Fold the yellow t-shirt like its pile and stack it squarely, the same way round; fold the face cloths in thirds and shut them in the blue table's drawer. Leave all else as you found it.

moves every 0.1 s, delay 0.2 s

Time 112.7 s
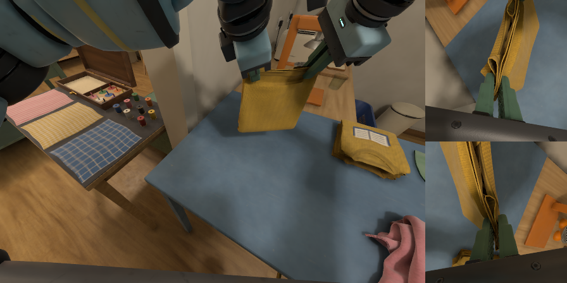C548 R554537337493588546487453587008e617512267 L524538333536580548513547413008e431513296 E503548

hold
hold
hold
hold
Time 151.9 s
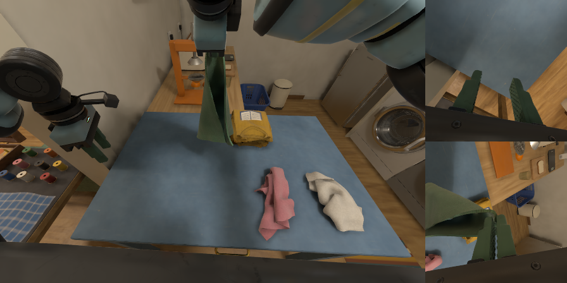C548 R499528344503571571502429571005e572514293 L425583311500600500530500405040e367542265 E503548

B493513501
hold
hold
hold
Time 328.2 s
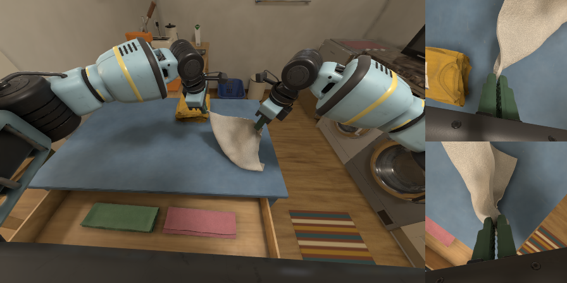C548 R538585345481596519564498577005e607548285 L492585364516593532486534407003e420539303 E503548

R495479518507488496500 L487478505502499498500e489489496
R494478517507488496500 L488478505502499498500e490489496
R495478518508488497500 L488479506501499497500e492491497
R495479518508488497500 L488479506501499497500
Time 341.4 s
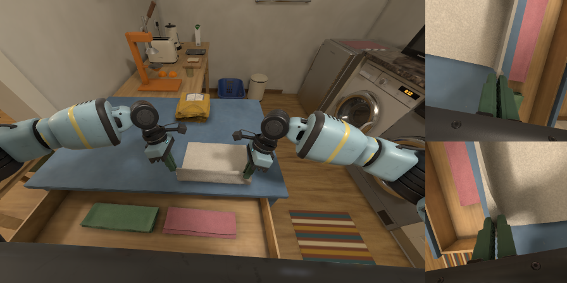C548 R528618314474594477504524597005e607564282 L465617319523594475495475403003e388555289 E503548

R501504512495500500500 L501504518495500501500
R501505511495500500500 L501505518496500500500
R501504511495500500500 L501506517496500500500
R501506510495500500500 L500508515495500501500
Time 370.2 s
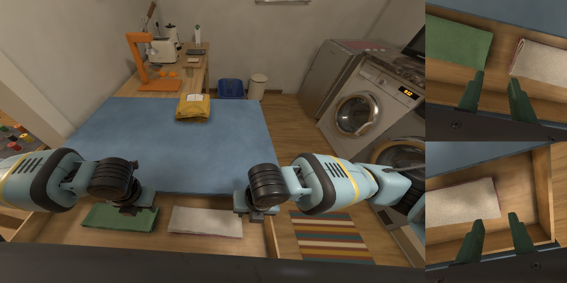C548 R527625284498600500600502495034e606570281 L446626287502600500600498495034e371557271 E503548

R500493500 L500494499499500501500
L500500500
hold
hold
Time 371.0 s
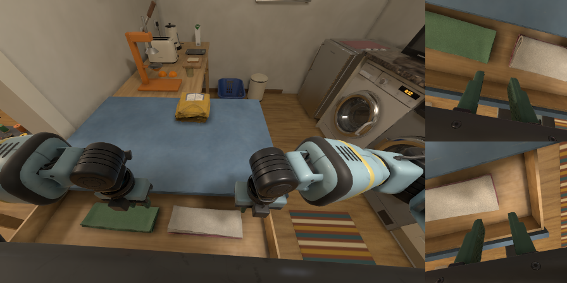C548 R527614283500600500600500495034e604565283 L446616287500600500600500495034e370552271 E503548

B455522501
B449525501
B445526500
B443527501
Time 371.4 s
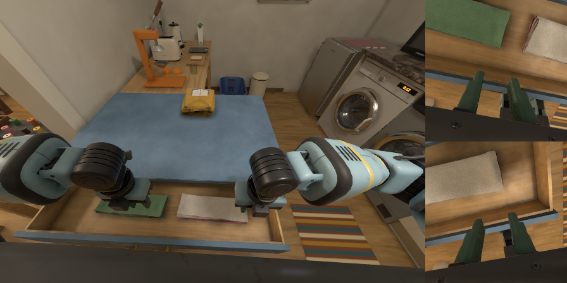C548 R527615283500600500600500495034e602565281 L446616287500600500600500495034e368552268 E503548

B443527501
B446526501
B450524500
B457521500
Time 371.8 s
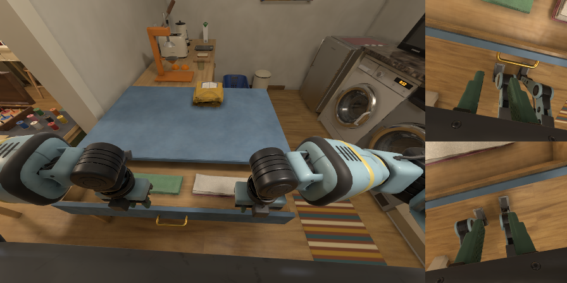C548 R527614284500600500600500495034e602565281 L446616287500600500600500495034e368552269 E503548

B465517500
B474512501
B485507501
hold
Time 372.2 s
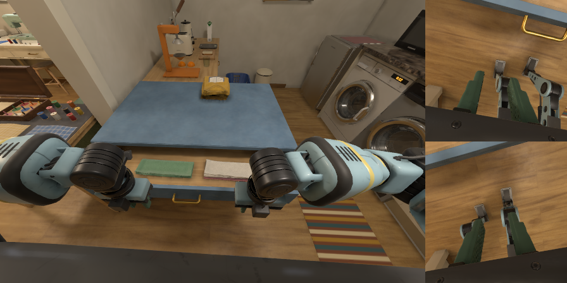C548 R527614284501600500600499495034e605565284 L446616287500600500600500495034e371552272 E503548

hold
hold
hold
hold
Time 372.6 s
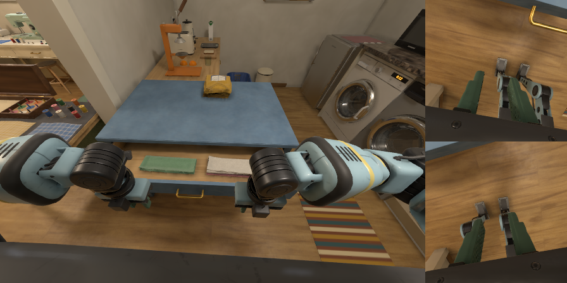C548 R527614284500600500600500495034e604565284 L446616287500600500600500495034e370552271 E503548

hold
hold
L503503502503506501500
L506507503506512503500
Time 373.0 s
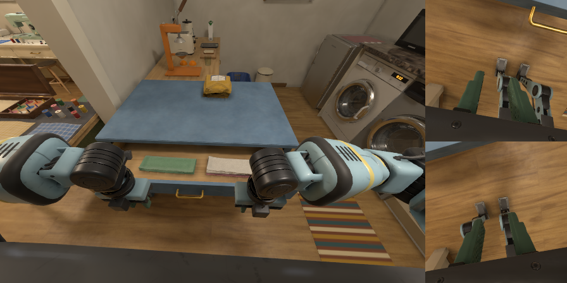C548 R527614284500600500600500495034e604565284 L446616287500600500600500495034e370552272 E503548

L507508503507514503500
L507508503507514503500
L507507503507514503500
L508507503507514503500
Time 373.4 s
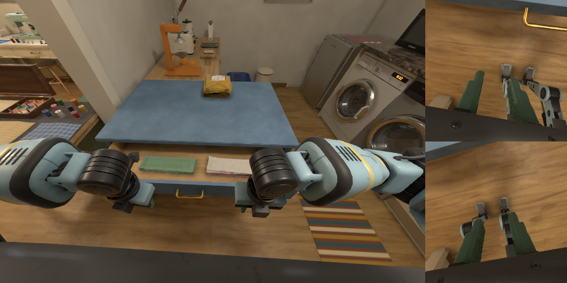C548 R527614284500600500600500495034e604565284 L447618288498600506599503484034e373554274 E503548

L508508503507514503500
L507508503507514503497
L507507503507514503500
L508507504507514503500e508503508
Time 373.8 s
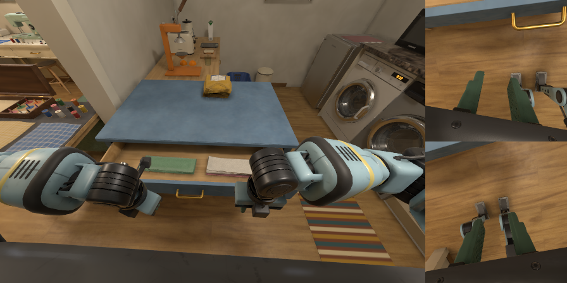C548 R527614284500600500600500495034e604565284 L451622290496598518592511461034e377557278 E503548

L509508505507514503500e508503508
L508508505507514503500e508504506
L508508504507514503500e507505505
L508508503507514503500e507505505
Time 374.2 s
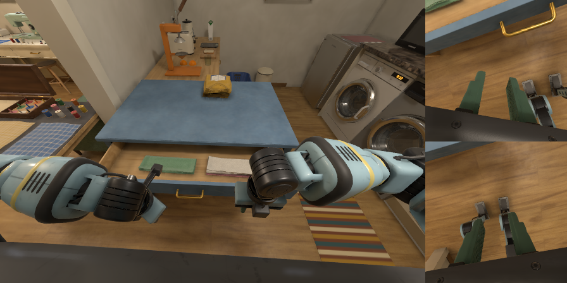C548 R527614284500600500600500495034e604565284 L454625291497596528582519446031e380558281 E503548

L508507503507514503500
L508507503508514503500
L509509503509513505500
L510512504509512508497
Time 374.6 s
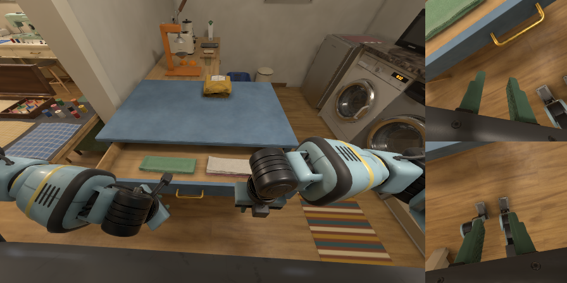C548 R527615284500600500600500495034e604565284 L458628293500592539568529432031e384561284 E503548

L510514505510512509500
L510514506510512509500
L510515506510512509500e524510512
L510515505510512509500
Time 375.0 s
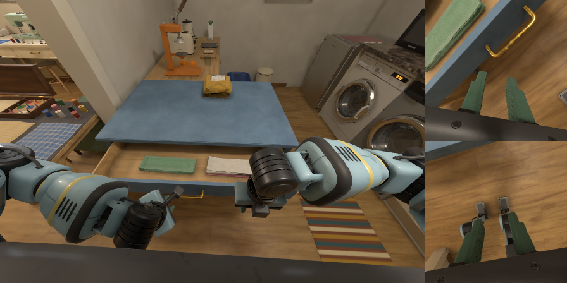C548 R527615284500600500600500495034e604565284 L462633294500586551550544425028e391566288 E503548

L511514506510511509500
L511514506510511509500
L511514505510512509500e519514503
L511514505509512509497e514518498
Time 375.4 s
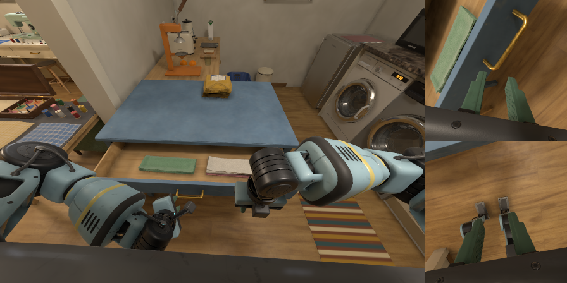C548 R527614284500600500600500495034e604565284 L467640297500576565526563427028e402571292 E503548

L511514505509512509500e511520495
L511513505509511509500e510519494
L506508503506506505500
L502503500502502501500
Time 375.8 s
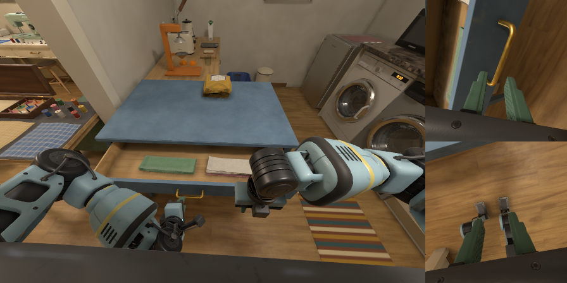C548 R527614284500600500600500495034e604565284 L472646299503566575504575434025e409578292 E503548

hold
hold
hold
hold
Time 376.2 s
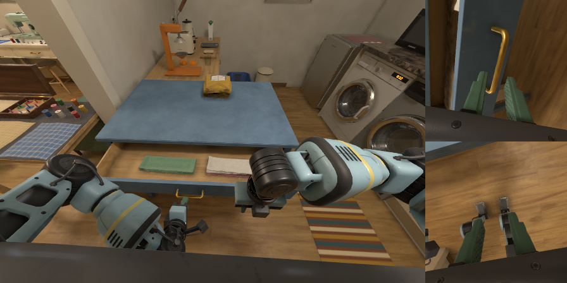C548 R527614284500600500600500495034e604565284 L474649300505562579497579439025e410581291 E503548

L499500501
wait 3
L500503504e498502498
L500506507e495505496
L501508508e495506495
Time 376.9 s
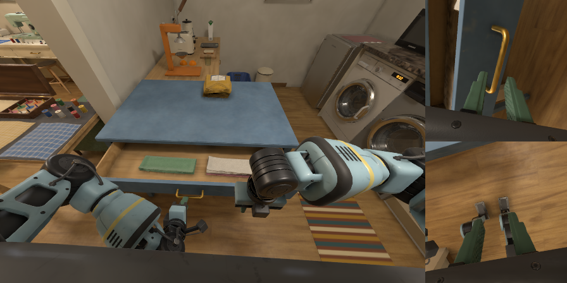C548 R527614284500600500600500495034e604565284 L474649300505562579497579439025e410581291 E503548

L501508509e496505495
L500507509e497502497
L500507508
L501507508
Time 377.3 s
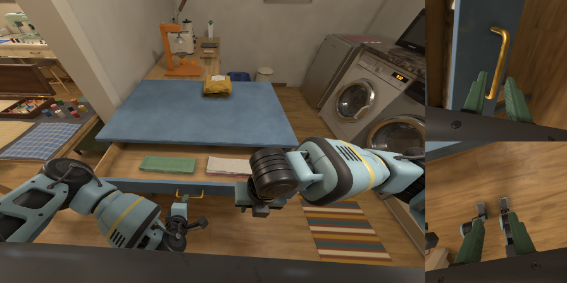C548 R527614284500600500600500495034e604565284 L474652304504561579497579439025e408583289 E503548

L500507508
L500508508
L500507508
L501504505
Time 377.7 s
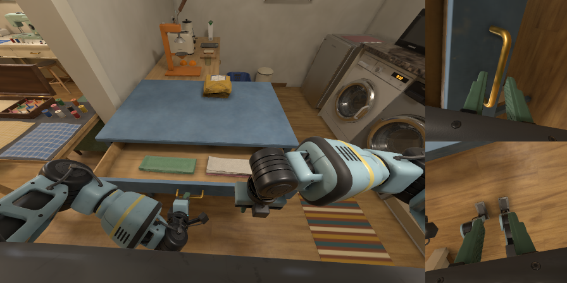C548 R527614284500600500600500495034e604565284 L474655307505562579497579439025e408583289 E503548

hold
hold
L500500500500500500494
hold
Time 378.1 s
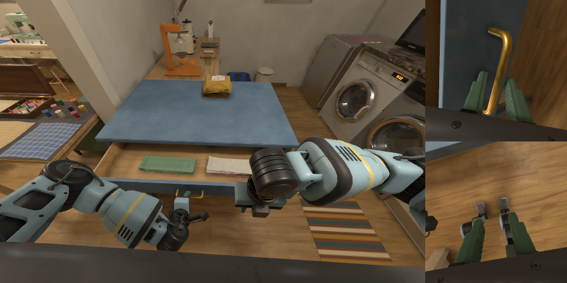C548 R527614284500600500600500495034e604565284 L474657309504562579497579439025e408584289 E503548

hold
hold
L500500500500500500494
hold
L500500500500500500495
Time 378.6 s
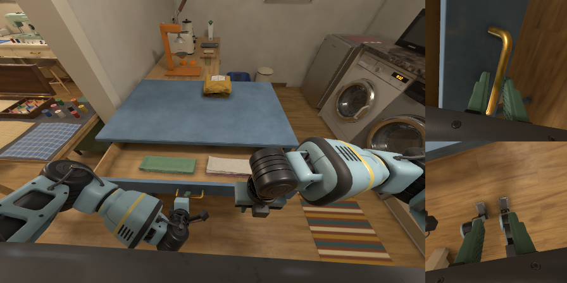C548 R527614284500600500600500495034e604565284 L474657310504562579497579439019e408584289 E503548

hold
hold
L500500500500500500495
L500500500500500500495
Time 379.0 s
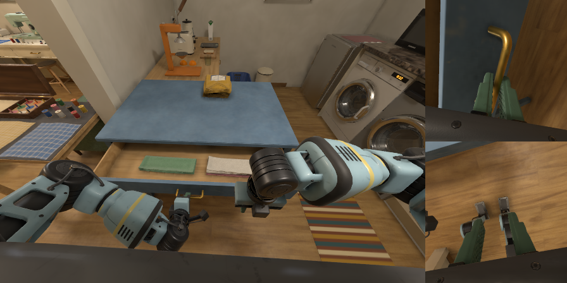C548 R527614284500600500600500495034e604565284 L474657309504562579497579439010e408584289 E503548

L500500500500501501500
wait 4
L500500502
L500500504
L500500506
L500499507
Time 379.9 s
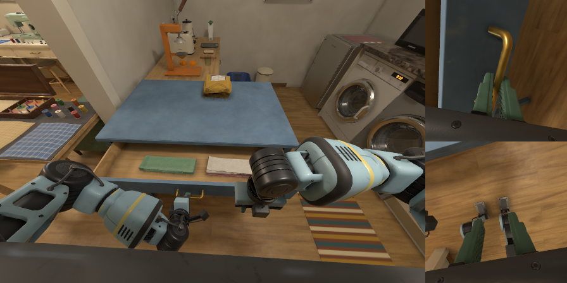C548 R527614284500600500600500495034e604565284 L474657310505562579498579438010e408584289 E503548

L500499509
L500499512
L500499514
L501499516
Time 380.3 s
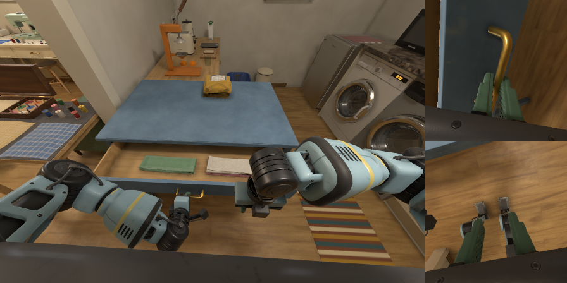C548 R527614284500600500600500495034e604565284 L475657311505562578497578438010e408583289 E503548

L501499517
L501499517e503494505
L501499517e503493505
L501499518e503494504
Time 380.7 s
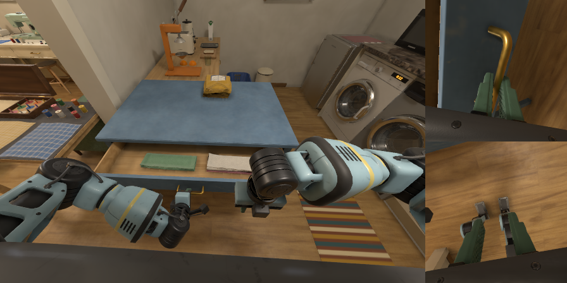C548 R527614284500600500600500495034e604565284 L475657315505562578497578438010e408582290 E503548

L501499523e502494504
L501499528e503493505
L501498530e503492505
L501498531e504493505
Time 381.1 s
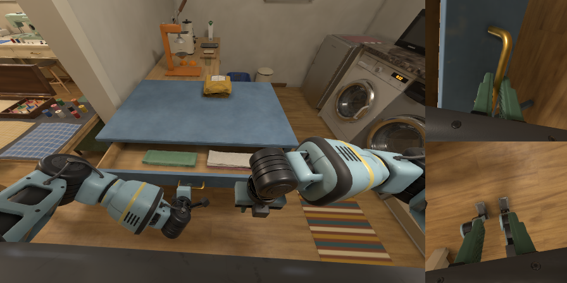C548 R527614284500600500600500495034e604565284 L475657320505562578497578438010e409580291 E503548

L502498531e505493505
L502498530e505494505
L502498530e505494505
L502498530e506494505
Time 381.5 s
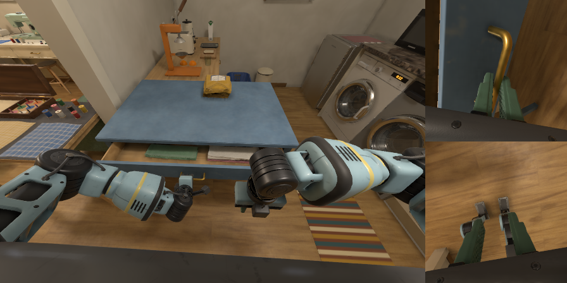C548 R527614284500600500600500495034e604565284 L475658331505563578497578438010e410577293 E503548

L502497530e506495504
L502497530e507495504
L502497531e508495505
L502497531502500500500e508496504
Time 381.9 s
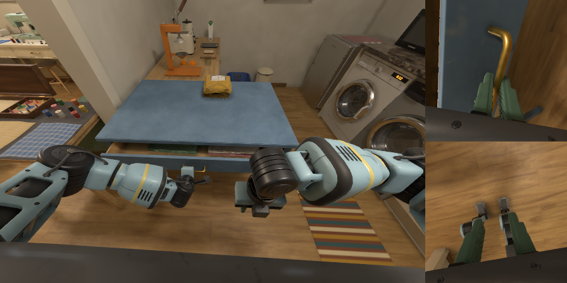C548 R527614284500600500600500495034e604565284 L476658341504563578497578437010e412576295 E503548

L502497530e508497504
L502497528e508497504
L501497523e507497503
L501496517e505498502
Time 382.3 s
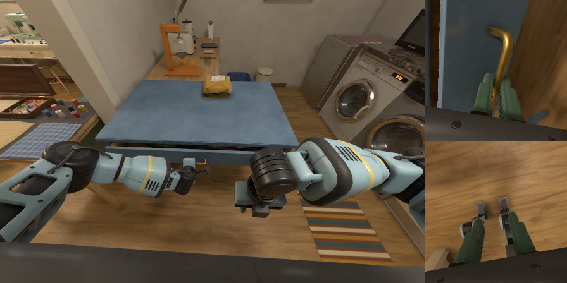C548 R527614284500600500600500495034e604565284 L477658353504562578497578438010e415574296 E503548

L501496515
L501496515
L501496515
L501496515
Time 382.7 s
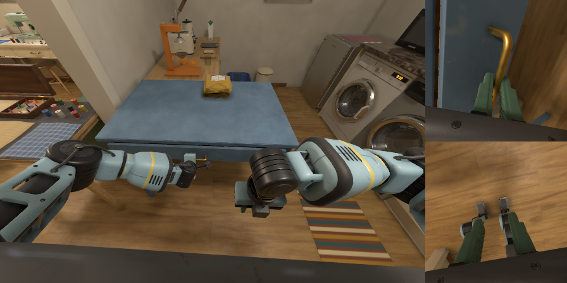C548 R527614284500600500600500495034e604565284 L477658359504562578497578438010e417574297 E503548

L501496514
L501496512
L501496510
L501496510
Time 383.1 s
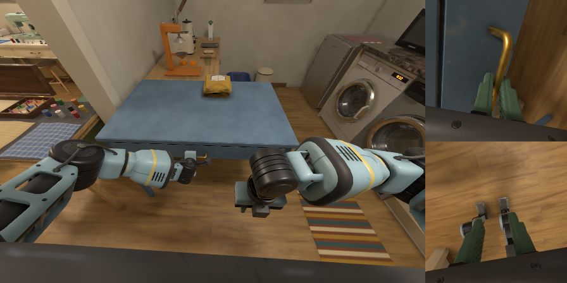C548 R527614284500600500600500495034e604565284 L477658362504563578497578437010e418574297 E503548

L501496511
L501496511
hold
hold
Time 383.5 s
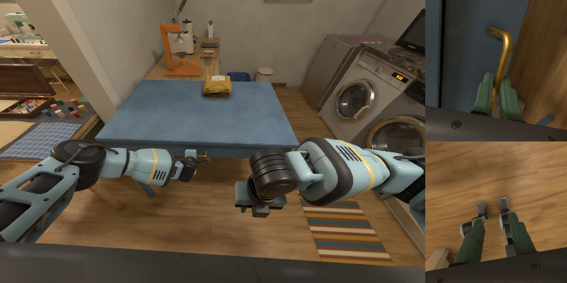C548 R527614284500600500600500495034e604565284 L477658364504563578497578437010e419574297 E503548

hold
L501496508
L501496509
L501497510
L501497511
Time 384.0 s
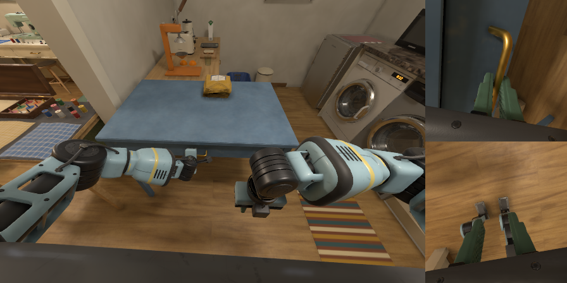C548 R527614284500600500600500495034e604565284 L477658365504563578497578438010e420574297 E503548

L501497511
L501497510
L501497509
L501497510
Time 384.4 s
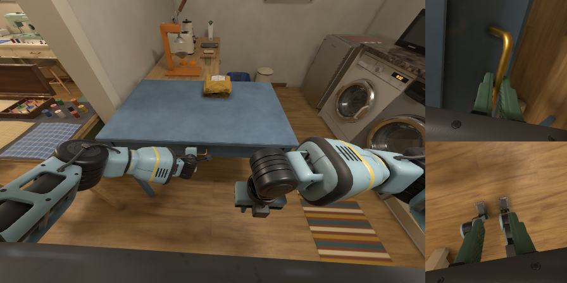C548 R527614284500600500600500495034e604565284 L477658367504562578497578438010e421574297 E503548

hold
hold
L501498509502501500509
L500498507502501500510
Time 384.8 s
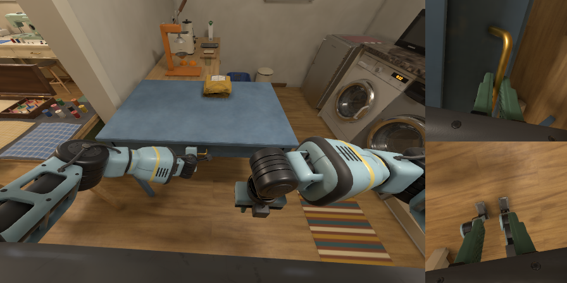C548 R527614284500600500600500495034e604565284 L477658367504563578497578437010e421574298 E503548

L500498504501500500506
L500500498500500500505
L500499497
L500500495
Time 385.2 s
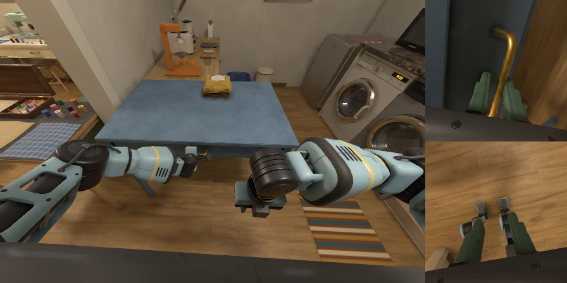C548 R527614283500600500600500495034e604565284 L477658368504562578497578438018e421574297 E503548

L499497492e497495501
L499493489
L499491488
L499492488
